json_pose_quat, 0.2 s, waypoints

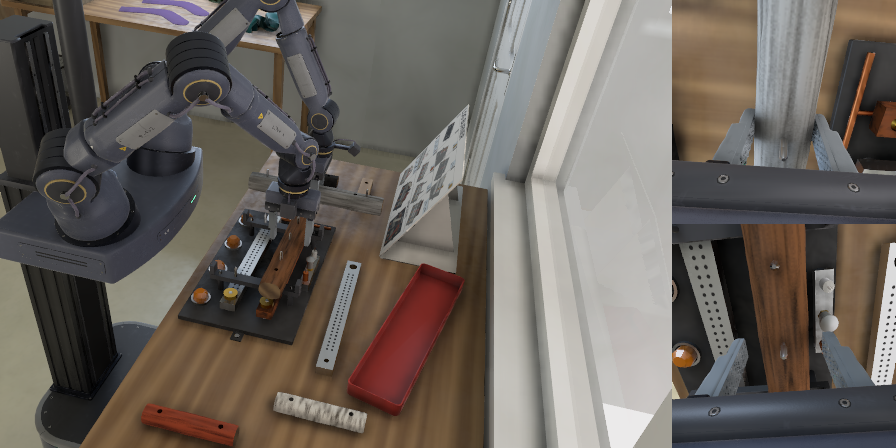R 433 5 103, 0 -1 -100, 100 0 0, 68. L 430 275 54, 0 0 -100, 0 -100 0, 50. Base. Camera 686 -1027 910, -12 80 -58, 97 21 9
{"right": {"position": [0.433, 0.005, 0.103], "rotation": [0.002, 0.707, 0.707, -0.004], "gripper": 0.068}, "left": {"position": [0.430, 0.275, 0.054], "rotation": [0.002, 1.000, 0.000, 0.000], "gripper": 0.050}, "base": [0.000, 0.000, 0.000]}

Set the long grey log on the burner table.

{"right": {"position": [0.433, 0.005, 0.076], "rotation": [0.001, 0.707, 0.707, -0.002]}, "left": {"position": [0.430, 0.274, 0.021], "gripper": 0.040}}
